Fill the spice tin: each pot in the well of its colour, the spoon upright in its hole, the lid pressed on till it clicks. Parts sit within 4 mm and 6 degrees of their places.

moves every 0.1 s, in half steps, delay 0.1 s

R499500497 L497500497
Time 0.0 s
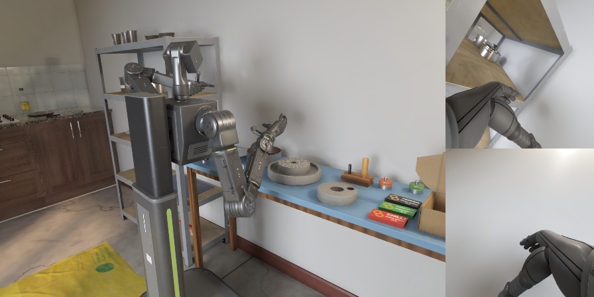C516 R555566603497483598591458496081t513490603i518589604m503590605r489590602l476588586e508625503 L476528691579515559559506420080t513510603i518411604m503411605r489410602l476412586e382507640

hold
Ri501500500r500491501l500498501
Rm501500500r500464495l502480506
Ri502500500m502500500r502446473l505455497
Rr502456456l506448473
Rl504466460
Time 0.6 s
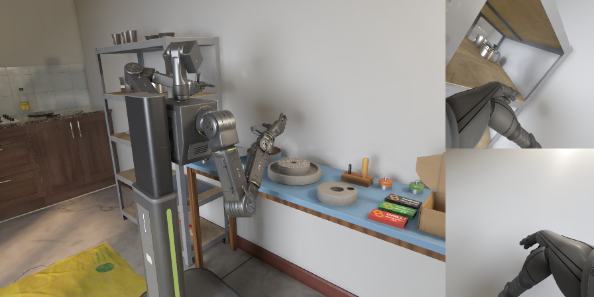C516 R555566603497483598591458496081t513490603i519589604m504590605r489554597l478567591e508625503 L476528691579515559559506420080t513510603i518411604m503411605r489410602l476412586e382506640

hold
Rl500500487
Ri500499500r500500495l500501495
R497504497499500497500t500506501i500491501m500494500
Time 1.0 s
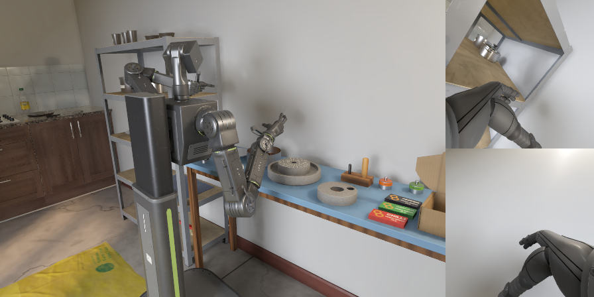C516 R555566603497483598591458496081t513489603i520589604m505590605r491533559l482532552e508625503 L476528691579515559559506420080t513510603i518411604m503411605r489410602l476412586e382506640

R494506498497498495500t500511501i500486501m500488500
R487514500493494489500t500512501i500486501m500488500
R480520502486488483500t500513500i500488500m500488500
R474528504480484477500t500512500i500489500m500488500
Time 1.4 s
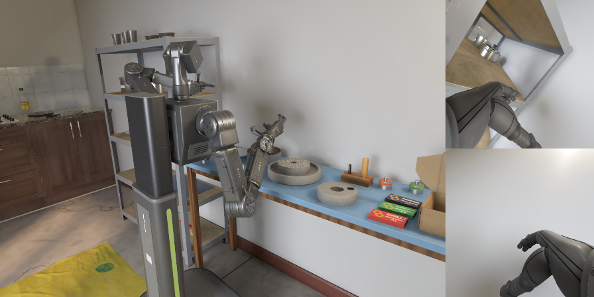C516 R554567603496484599590456497066t513499605i520576606m505579605r491533555l482533550e509624502 L475528691579515559559506420080t513510603i518411604m503411605r489410602l476412586e382506640

R469532507474480471500t500513500i500490500m500488500
R464534508472478468500t500506500i500495500m500489500
R462536507471476466500t500504500i500496500m500495500
R458540508471476466500t500503500m500497500
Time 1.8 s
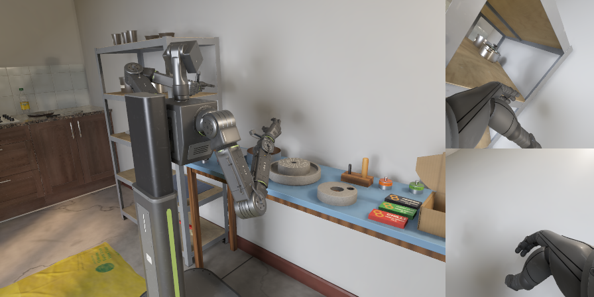C516 R549572604485498599582444512040t513513605i520564606m505565605r491533555l482533550e518620493 L476528691579515559559506420080t513510603i518411604m503411605r489410602l476412586e382506640

R453544510471476466500t500504500
R446550512471476466500t500505499i500497499m500496499
R441556515471476466500t501514497i499492498m500492498r500501498l500500498
R439558514471476466500t500501500i500501500m501500500r500501500l501500500
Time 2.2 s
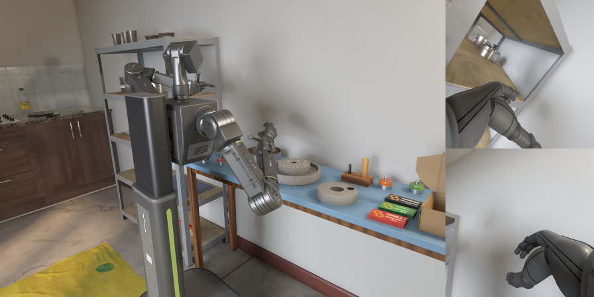C516 R542579606474517595568433531033t513516604i520562605m505562605r491533555l482533550e530611486 L476528691579515559559506420080t513510603i518411604m503411605r489410602l476412586e382506640

R439558514471476466500t500497501m500503501
R439556514471476466500r500500501l500500501
R443552514471476466500l500500501
R448548513469476465500
